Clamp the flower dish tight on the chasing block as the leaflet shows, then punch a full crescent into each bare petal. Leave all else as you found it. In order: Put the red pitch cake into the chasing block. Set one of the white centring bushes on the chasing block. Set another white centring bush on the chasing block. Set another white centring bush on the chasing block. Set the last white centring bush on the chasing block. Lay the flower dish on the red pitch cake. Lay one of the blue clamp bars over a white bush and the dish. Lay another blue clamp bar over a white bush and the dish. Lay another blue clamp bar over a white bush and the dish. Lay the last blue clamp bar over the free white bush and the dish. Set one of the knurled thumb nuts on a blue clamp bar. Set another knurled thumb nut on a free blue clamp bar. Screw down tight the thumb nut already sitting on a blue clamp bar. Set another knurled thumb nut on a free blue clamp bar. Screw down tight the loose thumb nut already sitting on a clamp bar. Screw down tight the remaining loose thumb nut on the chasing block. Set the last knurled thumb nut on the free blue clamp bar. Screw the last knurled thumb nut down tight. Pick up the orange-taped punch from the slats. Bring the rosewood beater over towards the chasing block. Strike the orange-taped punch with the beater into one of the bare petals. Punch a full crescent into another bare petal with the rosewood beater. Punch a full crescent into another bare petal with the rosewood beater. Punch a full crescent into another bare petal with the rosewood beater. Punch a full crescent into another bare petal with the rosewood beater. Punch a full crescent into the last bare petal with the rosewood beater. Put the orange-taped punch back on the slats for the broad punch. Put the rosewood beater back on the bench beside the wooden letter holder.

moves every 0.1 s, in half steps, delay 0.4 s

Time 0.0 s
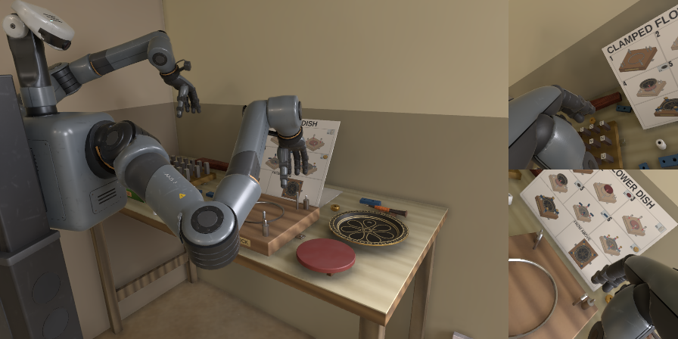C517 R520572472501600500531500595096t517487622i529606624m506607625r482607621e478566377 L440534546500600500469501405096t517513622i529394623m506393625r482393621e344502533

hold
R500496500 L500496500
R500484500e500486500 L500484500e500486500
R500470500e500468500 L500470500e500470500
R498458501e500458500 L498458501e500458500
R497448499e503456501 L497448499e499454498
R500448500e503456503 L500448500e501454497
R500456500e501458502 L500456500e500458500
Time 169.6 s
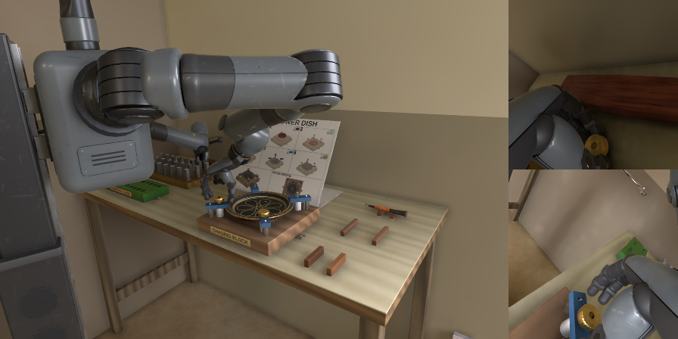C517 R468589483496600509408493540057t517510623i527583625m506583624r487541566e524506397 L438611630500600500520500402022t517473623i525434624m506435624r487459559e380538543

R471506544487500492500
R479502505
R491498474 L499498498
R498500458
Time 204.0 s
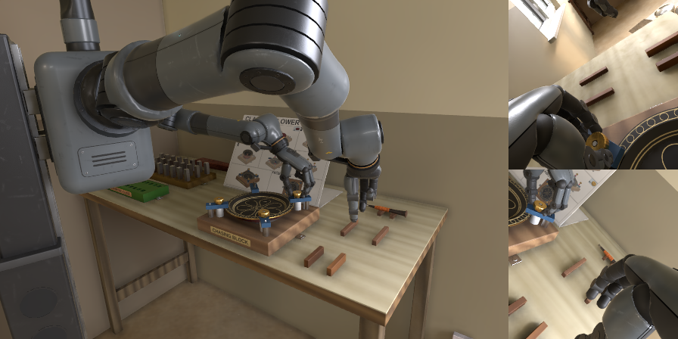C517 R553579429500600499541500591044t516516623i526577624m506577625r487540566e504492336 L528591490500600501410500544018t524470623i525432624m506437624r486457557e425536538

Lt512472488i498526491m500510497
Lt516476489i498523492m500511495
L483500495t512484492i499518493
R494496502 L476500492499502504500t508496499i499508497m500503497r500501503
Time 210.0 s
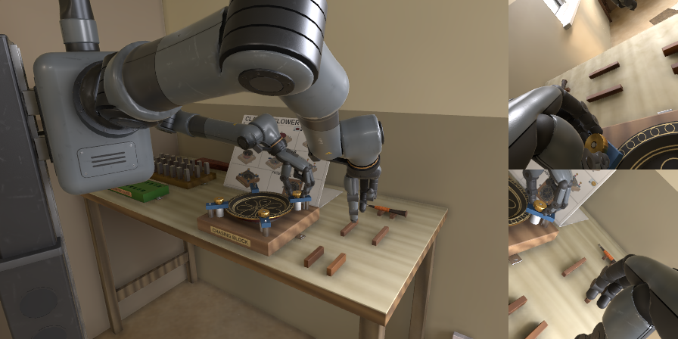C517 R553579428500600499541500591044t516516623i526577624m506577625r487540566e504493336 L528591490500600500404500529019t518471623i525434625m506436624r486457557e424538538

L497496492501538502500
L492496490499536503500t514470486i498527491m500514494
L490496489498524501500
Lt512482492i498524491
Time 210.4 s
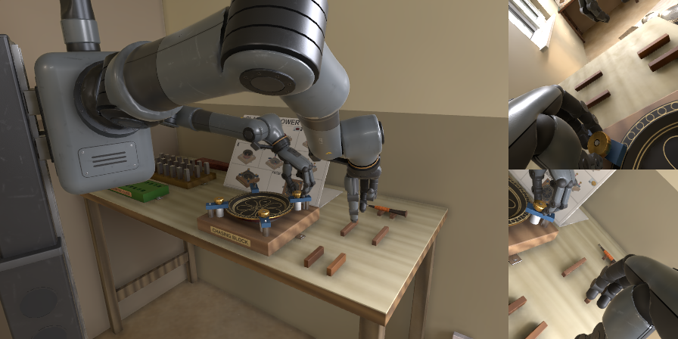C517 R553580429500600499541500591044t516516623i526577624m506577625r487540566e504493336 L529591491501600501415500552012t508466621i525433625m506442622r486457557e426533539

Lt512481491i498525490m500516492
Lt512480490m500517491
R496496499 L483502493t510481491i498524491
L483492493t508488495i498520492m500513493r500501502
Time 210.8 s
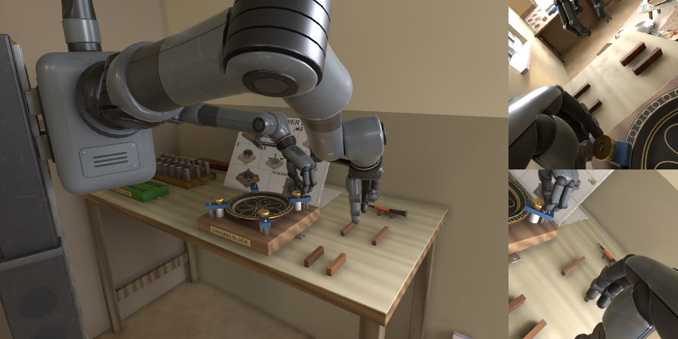C517 R554580428500600499541500591044t516516623i526577624m506577625r487540566e504493336 L531590490501600500427501568000t508450615i525438625m506444623r486457557e430531538

L485478493t509504504i499510497m500504498r500502506
L485464493t507520507i500497499m500492500r500501507e501478508
L484458497t504528506i501489499m500486500r500501506
L494474500t501529504i502481501m500481501r500501505
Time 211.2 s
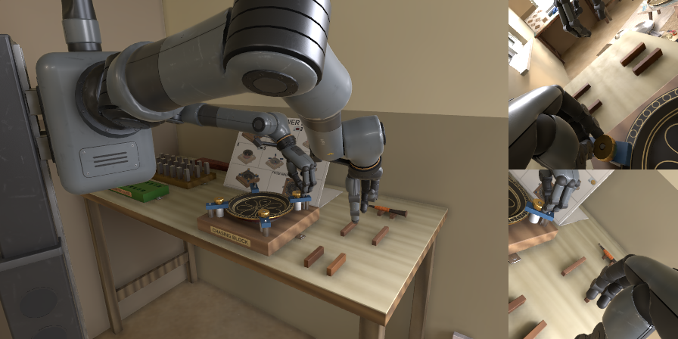C517 R554580428500600499541501591044t516516623i526577624m506577625r487540566e504493336 L531590491502600500427501568000t508449616i525438626m506443624r486457557e430531538

Lt502519501i501486500
hold
R501502497 L501500497
hold
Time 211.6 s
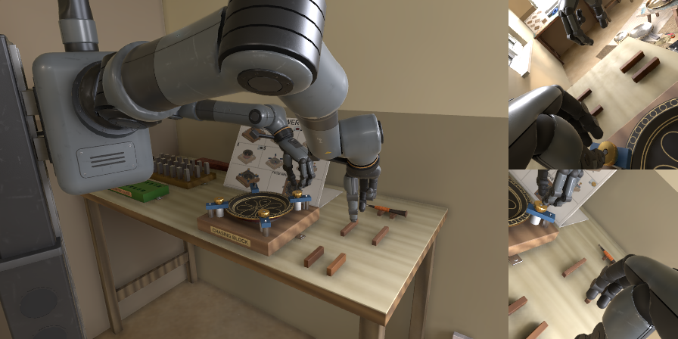C517 R552579428501600500541500591044t516516623i526577624m506577625r487540566e504493336 L528583490501600500427501569020t514470623i525433625m506433624r487459564e429527540

L497500499
L499516498
R501500502 L499532498
L500536500
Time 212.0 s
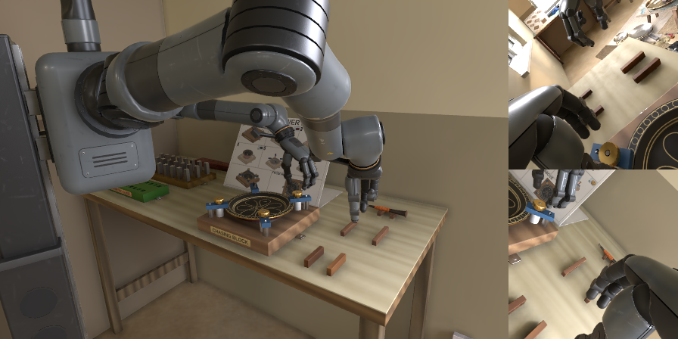C517 R553580428500600499541500591044t516516623i526577624m506577625r487540566e504493336 L529583490500600500427500569044t517483623i526423625m506423625r487460567e429527540

L500530500502500499500
L498518501
R500500500
L500500500
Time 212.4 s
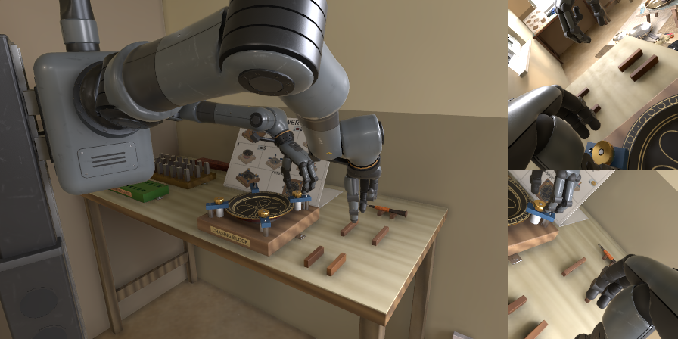C517 R553580428500600499541500591044t516516623i526577624m506577625r487540566e504493336 L529587489500600500427500569044t517484623i526423625m506423625r487460567e429528539

hold
hold
hold
Lt500494500i499505500m500506499
L499500503t500488500i499511500m500512499
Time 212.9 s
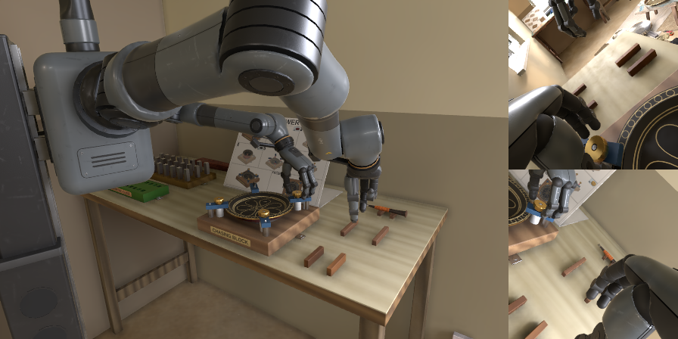C517 R553579428500600499541500591044t516516623i526577624m506577625r487540566e504493336 L529590489501600501427500569044t517484623i526423625m506423625r487460567e429530539

Lt500488500i499512500m500513500
Lt500489500i499512500m500511500
L500500500498500501500t500498499i500500499m500500499
Lt502483494i500506497m500505496r500499498
Lt504468487i499513495m500512493r500500497
L500498500500502500500t505463483i499518494m500516492
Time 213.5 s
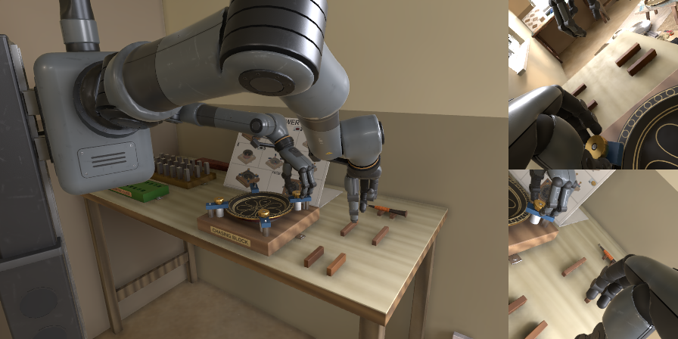C517 R553580428500600499541500591044t516516623i526577624m506577625r487540566e504493336 L529590490501600501427500569026t517475624i525432625m506433624r487460567e429530539

L499498498500516500500r500500497
L501498497502530499500t504463483i498521493m500518492r500500497
L501498497500536500500r500500497
L501498496500538500500r500500497
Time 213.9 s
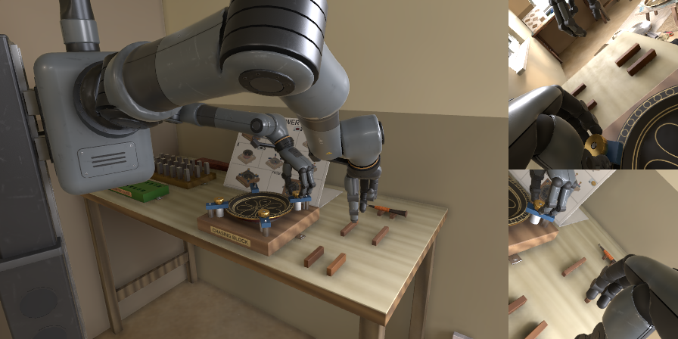C517 R553580428500600499541500591044t516516623i526577624m506577625r487540566e504493336 L528591490500600500427500569021t517472623i525434624m506435623r487459565e429530539

L499500498500498500500
L497500499t500463483i498522492m500515494r500499497
hold
hold
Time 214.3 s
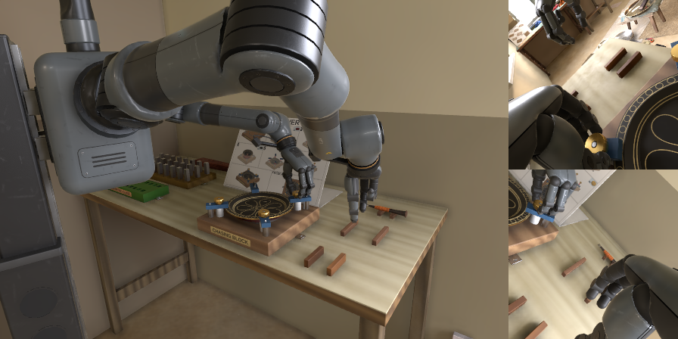C517 R553580428500600499541500591044t516516623i526577624m506577625r487540566e504493336 L529591490500600500440500580020t520471623i525433624m506436623r487460561e432530537

Lt505463483m500515493r500499499
hold
L497500497500510500500
L495498493500526500500
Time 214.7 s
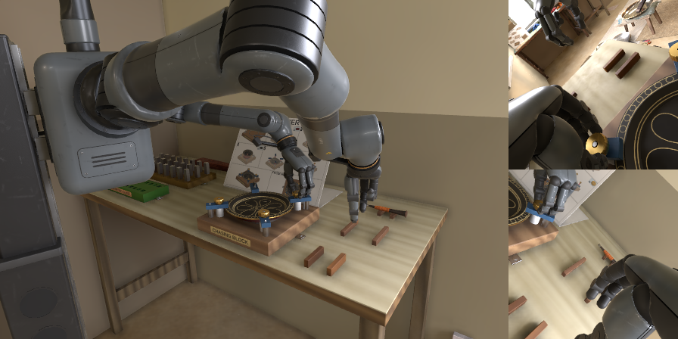C517 R553579428500600499541500591044t516516623i526577624m506577625r487540566e504493336 L529591490500600500440500580019t516471623i525433624m506437623r487459558e432530537

L495498493501534502500
L495500493501536502500
L493498492500538500500
L493498492500538500500
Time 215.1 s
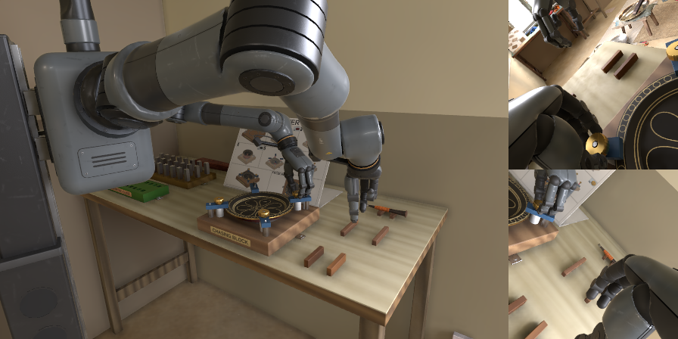C517 R553580428500600499541500591044t516516623i526577624m506577625r487540566e504493336 L529591490501600500444500583019t515471623i525433624m506437623r487458557e432530537

L491498493501538502500
L491498493501538502500
L494498494500538500500
L494498494500538500500
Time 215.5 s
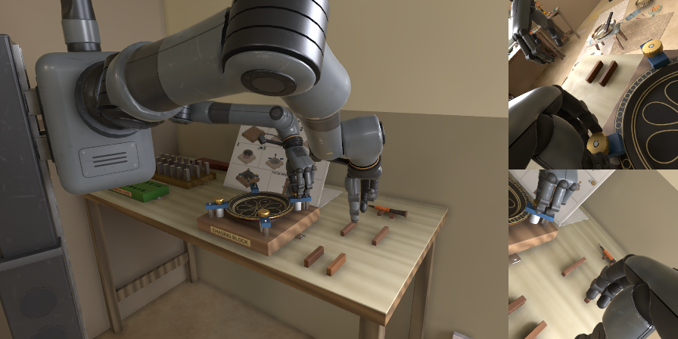C517 R553580428500600499541500591044t516516623i526577624m506577625r487540566e504493336 L529591490501600500466500594019t519471623i525433624m506439623r487458557e437530534

L494500494501528502500
hold
L490498495501506502500t499462482i498522492m500511495r500499499
L490498495
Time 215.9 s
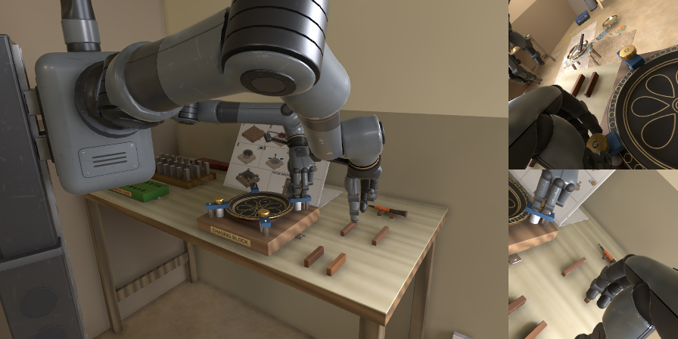C517 R553580428500600499541500591044t516516623i526577624m506577625r487540566e504493336 L529591490501600500491500600019t521472623i525433624m506438623r487458557e443530529

Lt502466486i498520493m500509496
L487498494501504502500t502484495i499509497m500504498
L483498493t502500500i500499500m500500499r500501501
L483498493501504502500t502501500m500499500
Lt502500500i500497500m500499500
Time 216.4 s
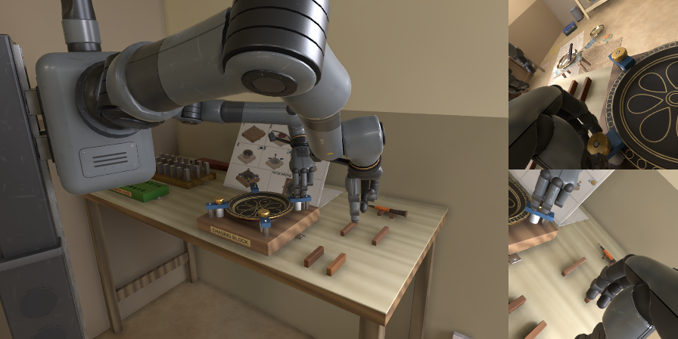C517 R554580428500600499541500591044t516516623i526577624m506577625r487540566e504493336 L529591490501600500500500600018t516471623i525433624m506440623r486457556e446530526

L487500500t502499499i500497500m500499499
R498498501 Lt502500499i500496500m500497499
R500500500 L498502501t502506499i501491500m500489500r500501504
Lt501508500m500486501r500502506
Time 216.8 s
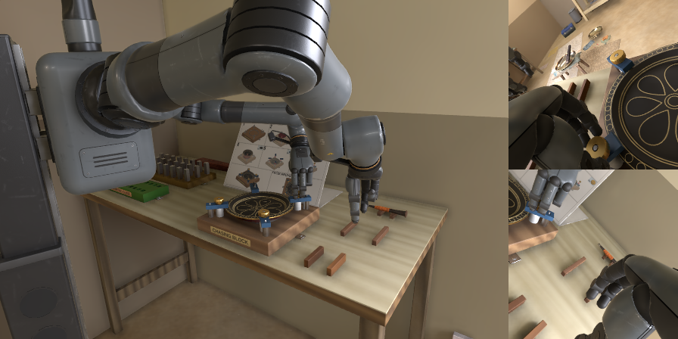C517 R554580428500600499541500591044t516516623i526577624m506577625r487540566e504493336 L528590489500600500502500600025t515477624i525433624m506437623r487458557e446530526

L501500502500486500500i500495500r500502506e491496512
L501500502500466500500t499502501m500496501r500500505
L501500504500448500500r500500504
L501500504500438500500
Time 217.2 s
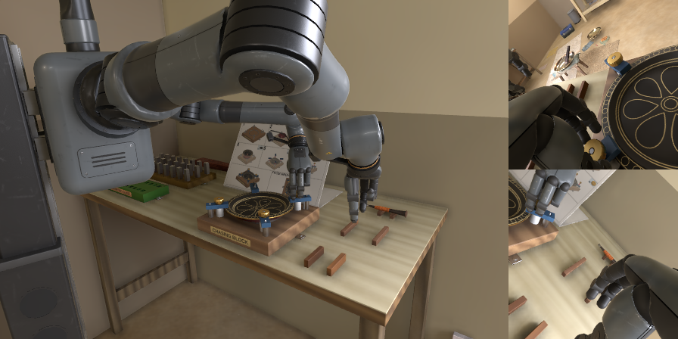C517 R553580428500600499541500591044t516516623i526577624m506577625r487540566e504493336 L527590489500600500502500600036t518480623i526426624m506430623r487459559e445530526

L501500502499436498500t500499500
L503502501499436498500e457492534
L503502501500442500500
L502500499500452500500
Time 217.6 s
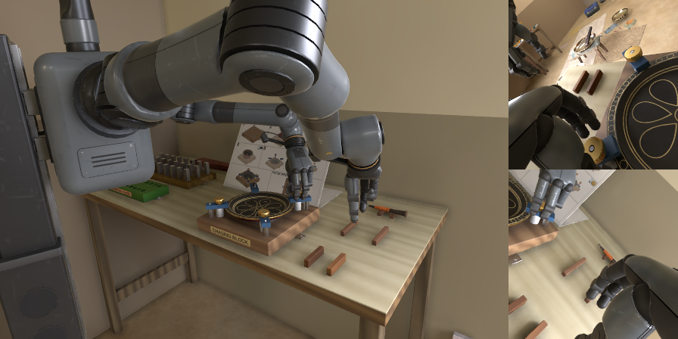C517 R553580428500600500541500591044t516516623i526577624m506577625r487540566e504493336 L528590490499600501473499596045t517484624i526423624m506423624r487460566e440530531

L499500498499470498500
L500500500499488498500
hold
Lt500499500
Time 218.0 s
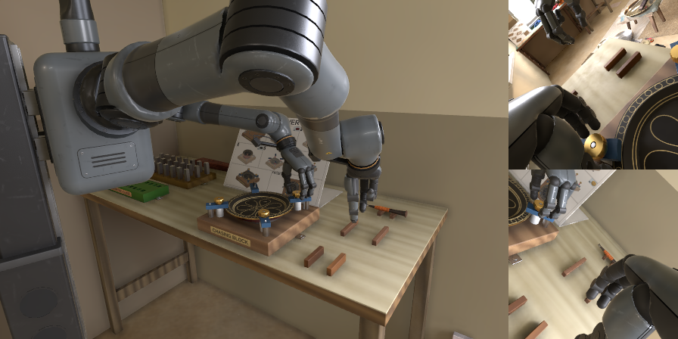C517 R553580428500600499541500591044t516516623i526577624m506577625r487540566e504493336 L528591490500600501434499575044t517484624i526423624m506423624r487460567e432529538

Lt500493500i499506500m500506500
Lt500488500i499511500m500511500
Lt500489500i499511500m500511500
Lt500489500i499511500m500512500
Lt500495498i500501499m500501499
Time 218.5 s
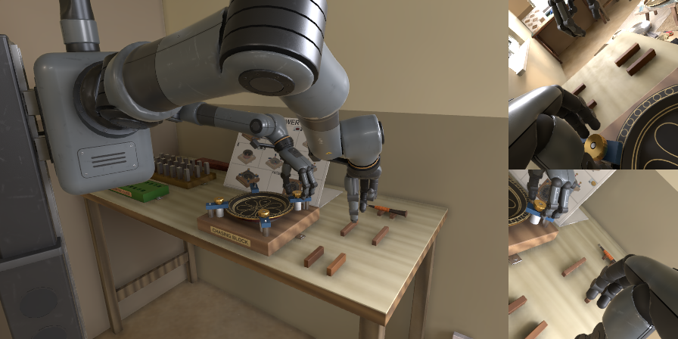C517 R553579428500600499541500591044t516516623i526577624m506577625r487540566e504493336 L528591490501600500428500569044t517483624i526423624m506423624r487460567e429529539

Lt502480493i499508497m500507496r500500498
Lt504465484i499515494m500514492r500500497
Lt505463483i499518494m500517492
Lt505463482i498520493m500518492r500500497
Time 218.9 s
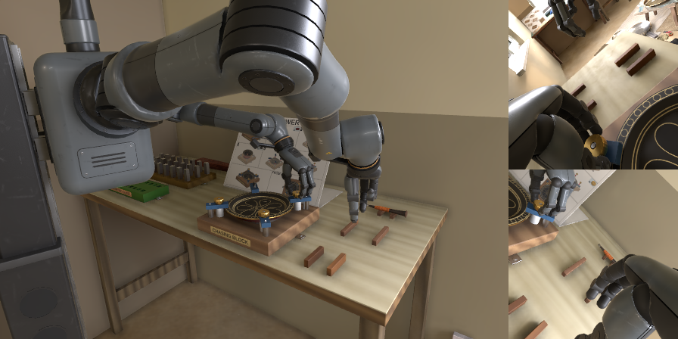C517 R553579428500600499541500591044t516516623i526577624m506577625r487540566e504493336 L528591490501600500428500569023t517474624i525433625m506434625r487460567e429529539

Lt505463483r500500497
hold
Lr500500497
hold
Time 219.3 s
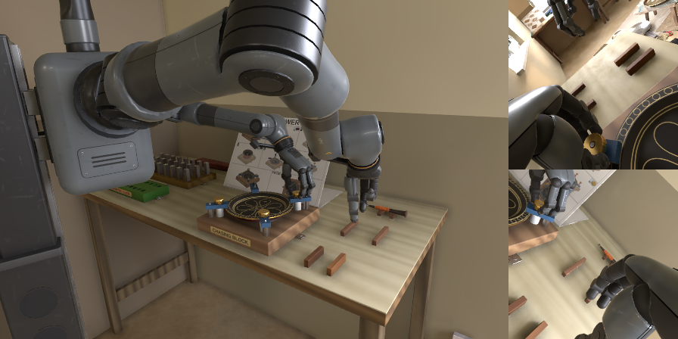C517 R553579428500600499541500591044t516516623i526577624m506577625r487540566e504493336 L528591490500600500428500569020t517471623i525434624m506434623r487460564e429529539

L502496499500510500500
L504496499500524500500r500499498
L503494497500534500500
L501494497500538500500
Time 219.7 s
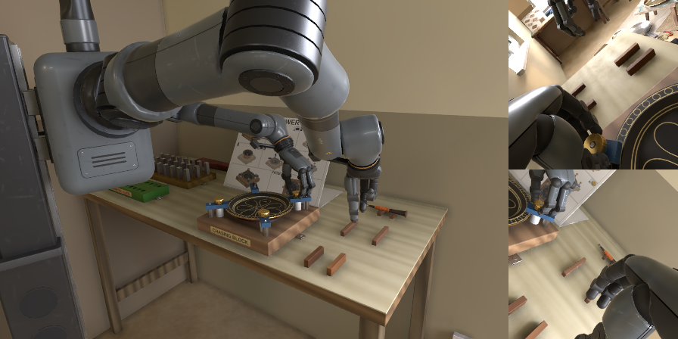C517 R553579428500600499541500591044t516516623i526577624m506577625r487540566e504493336 L528591490500600500428500569020t517471623i525434624m506435623r487460561e429529539

L501496496500532500500t501462482m500516493r500499499
L499496496500522500500
L497498499500490500500
Lt497462482r500499499
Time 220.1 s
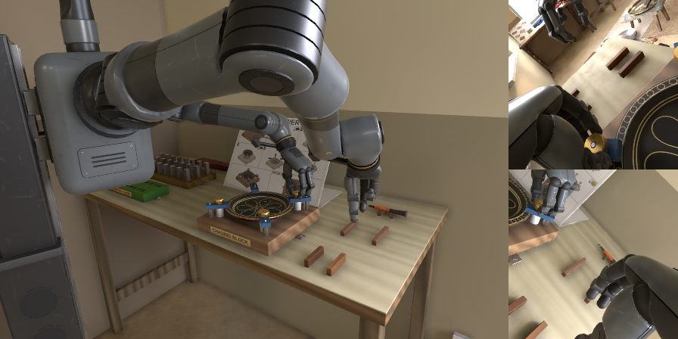C517 R553579428500600499541500591044t516516623i526577624m506577625r487540566e504493336 L528591490500600500438500579020t520471623i525434624m506436623r487459558e432529538

hold
hold
hold
L499498496500516500500
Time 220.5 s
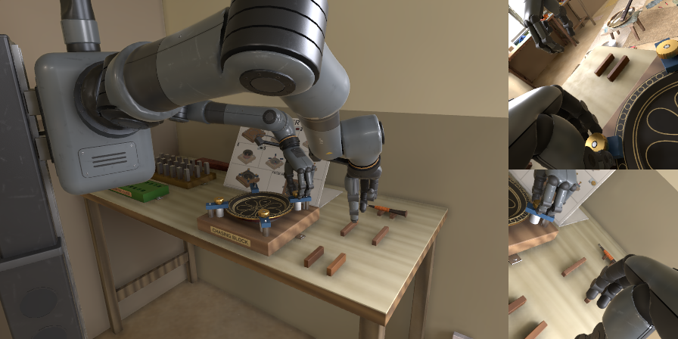C517 R553580428500600499541500591044t516516623i526577624m506577625r487540566e504493336 L529591490500600500446500584019t522471623i525433624m506437623r487458557e434529536

L499496496500532500500
L498496494500538500500t497462482
L497496492500538500500
L495496491500538500500
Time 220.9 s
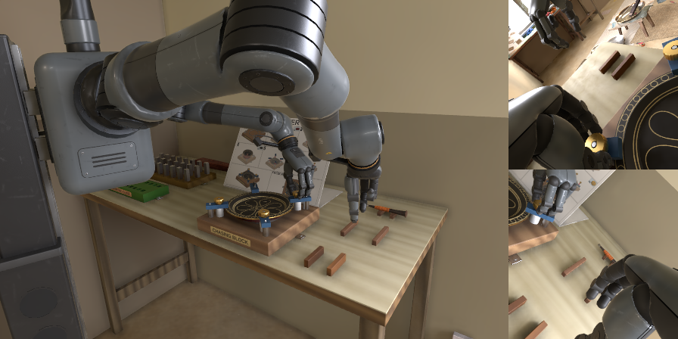C517 R553580428500600499541500591044t516516623i526577624m506577625r487540566e504493336 L529591490500600500445500583019t521471623i525433624m506436624r486457556e433529537

L493496492500538500500t502463483i498523492m500513494
L491496493499538503500t510467484i498524491m500510495
L485496495499536503500t515469485i498524492m500511495
L483496500501524502500m500511495
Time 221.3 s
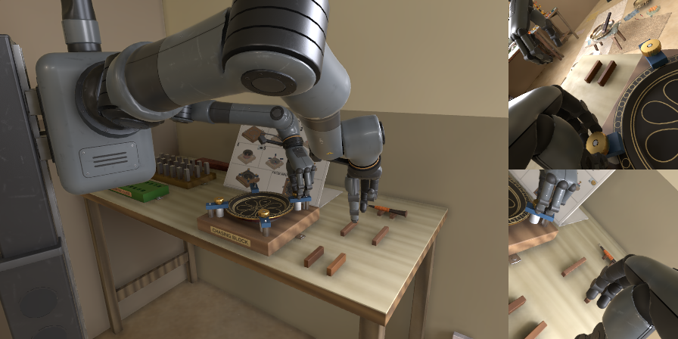C517 R554580428500600499541501591044t516516623i526577624m506577625r487540566e504493336 L530591490501600501467500594016t511469622i525432624m506439623r486457556e437530533

R492494503 L482496504t515474487
R493496505 Lt514475488i499518493m500514494
Lm500515493
R496498506 L486502515t512477489
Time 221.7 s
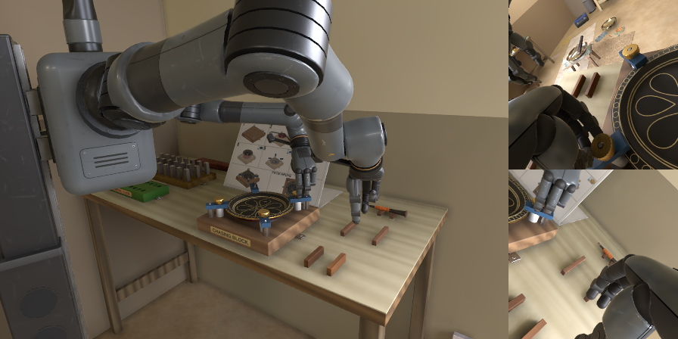C517 R554580428500600499541500591044t516516623i526577624m506577625r487540566e503493336 L531591488501600499492501600000t507454617i525440623m506444621r486457556e444529528

L486492515503498501500t511485494i499513495m500512495r500501502
L486478513t508501501i500504499m500503499r500501505
L486464515t510520506i501492501m500492502r500503507e493476517
R494494502 L488464513t508528506i502482502m500485502r500502507e496478514
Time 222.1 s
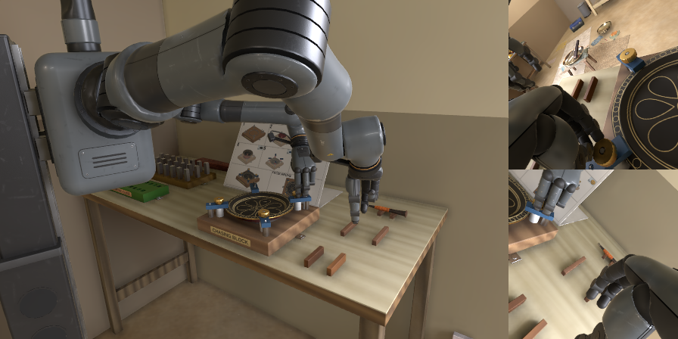C517 R554580428500600500541500591044t516516623i526577624m506577625r487540566e503493336 L530590488501600499494501600000t507452617i525442624m506442623r486457556e445529527

R497496499 L497476503t504527504i502479502m500481502r500501505
R502502493 L503494497i501487500r500500503
R504502492 L506500494501502502500
R501500496 L502500495
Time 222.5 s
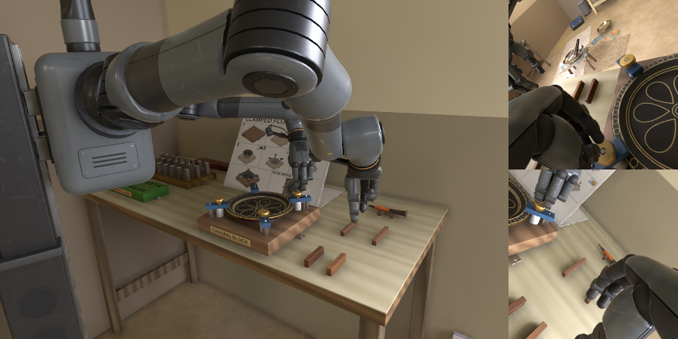C517 R553580429500600500540500591044t516516623i526577624m506577625r487540566e504493336 L528585490501600501493499600005t514461621i525440624m506439624r487460562e444527529

Lm500500499
hold
R499500503 L499500503
R501502504 L499500504
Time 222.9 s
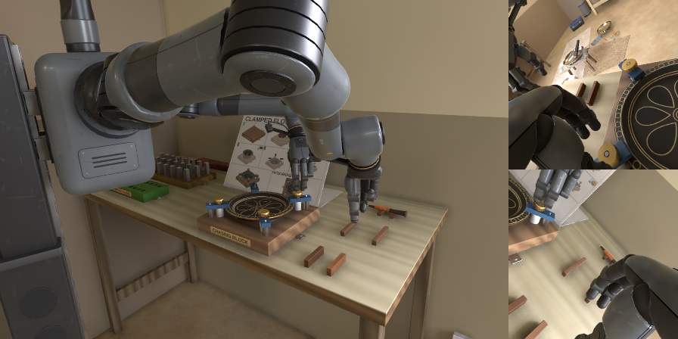C517 R553580428500600500541500591044t516516623i526577624m506577625r487540566e504493336 L529583489500600501494499600043t517483624i526423624m506423625r487460566e444526529

L499500504
hold
L499500503
hold
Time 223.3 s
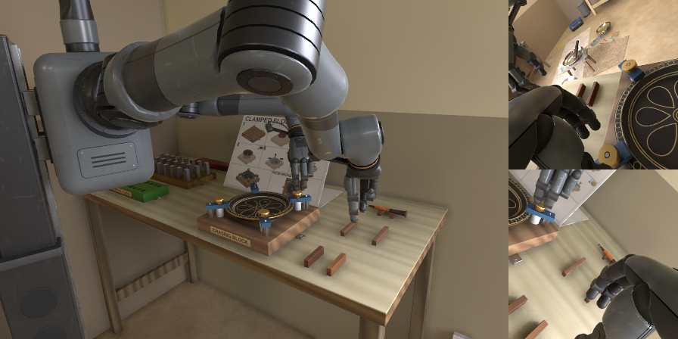C517 R553579428500600499541500591044t516516623i526577624m506577625r487540566e503493336 L528583489500600501494499600044t517483624i526423624m506423624r487460566e444525529

hold
R523508481 L494474506
R548516462 L487448517500498500500
R568522446 L472450542500490500500
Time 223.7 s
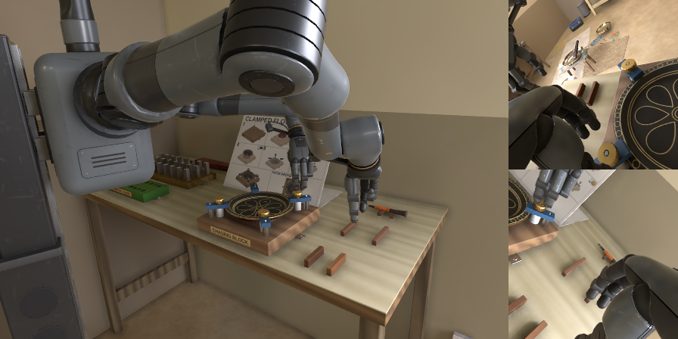C517 R553580428500600499541500591044t516516623i526577624m506577625r487540566e504493336 L528583490500600501494499600044t517483624i526423624m506423624r487460566e444525529

R578526439 L457468564500480500500
R580526438 L450482575498464501500e415488559
R576526439 L451486577498450501500e403484557
R564522448 L446490582500448500500e399480550
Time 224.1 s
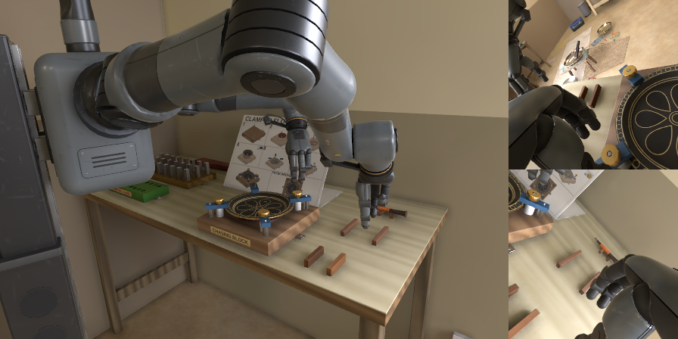C517 R560582423500600500541500591044t516516623i526577624m506577625r487540566e504493336 L526576492500600501493499600044t517483624i526423624m506423624r487460566e442523532

R549518459 L443490586500454500500e397478540
R528508477 L440488589500456500500e401474531
R508502493 L440488589500458500500e408470522
L439490591498458501500e407470513
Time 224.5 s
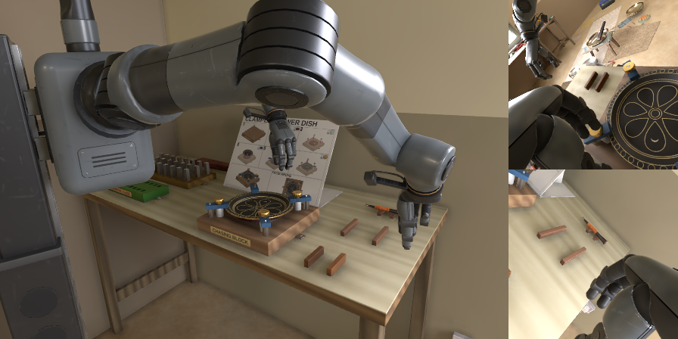C517 R577588410500600500541500591044t516516623i526577624m506577625r487540566e507496339 L516572509501600500464500593044t517483624i526423624m506423624r487460566e425521544

L441490591498458501500e415468506
L441490591500456500500e420458501
L442490588501456502500
R500498500 L441488591501456502500
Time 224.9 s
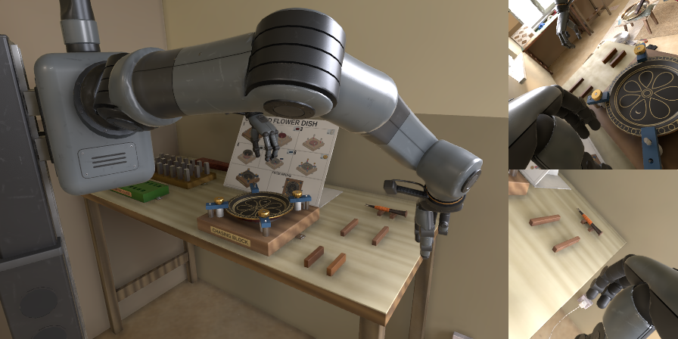C517 R582590406500600500540500592044t516516623i526577624m506577625r487540566e509499341 L503570528501600501435500576044t517483624i526423624m506423624r487460566e403515551

L442490588500458500500
L442490588500458500500
L441490591500458500500
L441490591500458500500
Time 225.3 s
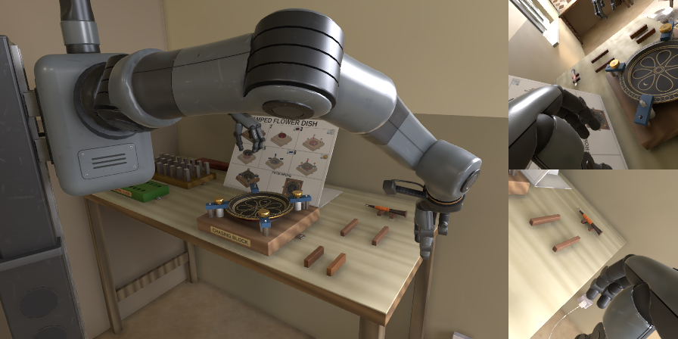C517 R582590406500600500540500591044t516516623i526577624m506577625r487540566e509500341 L490567548500600500414500551044t517483624i526423624m506423624r487460566e385507551

L440490589500456500500
L441490591501456502500
L441490591501456502500
L442488588502458499500
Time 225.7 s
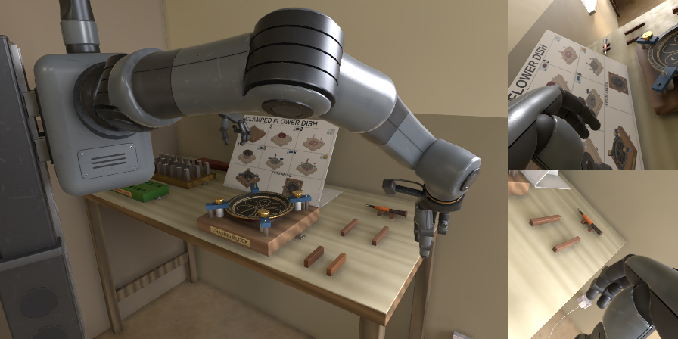C517 R582589406500600500540500591044t516516623i526577624m506577625r487540566e509499341 L477565567501600500402501521044t517483624i526423624m506423624r487460566e373498547

L441488591502458499500
L441490591500456500500
L440490589500456500500
L440490589501458502500
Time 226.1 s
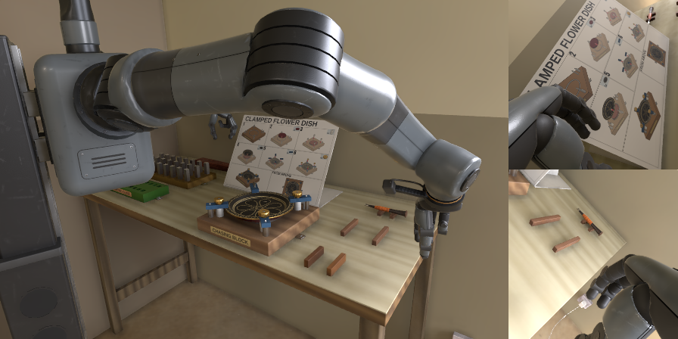C517 R582590406500600500540500591044t516516623i526577624m506577625r487540566e509499341 L464563586500600500401500488044t517483624i526423624m506423624r487460566e366492544

L441490591501458502500
L443490590500456500500
L444490587502456499500
L444492583503450501500
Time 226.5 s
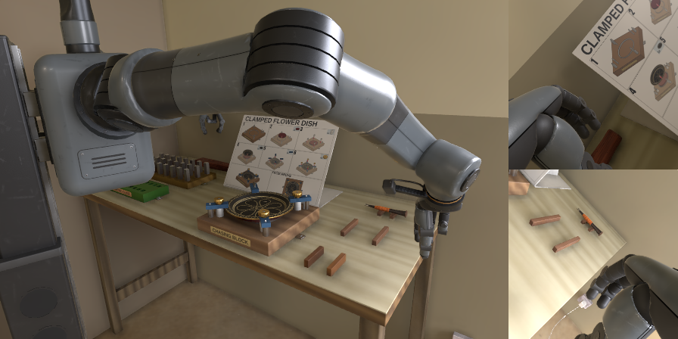C517 R582590406500600500540500591044t516516623i526577624m506577625r487540566e509499341 L451561606501600499410501457044t517483624i526423624m506423624r487460566e363488541

L447498580501446502500
L452508574500456500500e518522515
L456522568502470499500e523526517
L466552554503484501500
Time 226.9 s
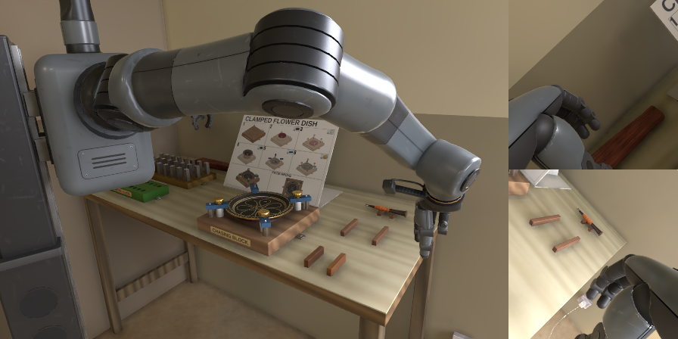C517 R582590406500600500540500591044t516516623i526577624m506577625r487540566e509499341 L439559625501600500429500430044t517483624i526423624m506423624r487460566e364490542

L480582533
L491582516
L498566505
L499536498
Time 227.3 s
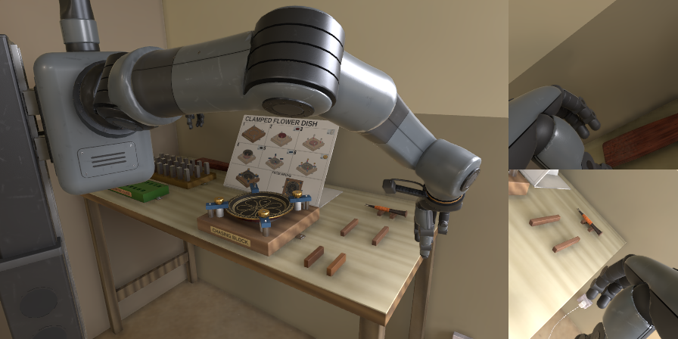C517 R582590406500600500540500591044t516516623i526577624m506577625r487540566e509499341 L428562641501600499452500412044t517483624i526423624m506423624r487460566e367495545

hold
hold
L502498499
hold
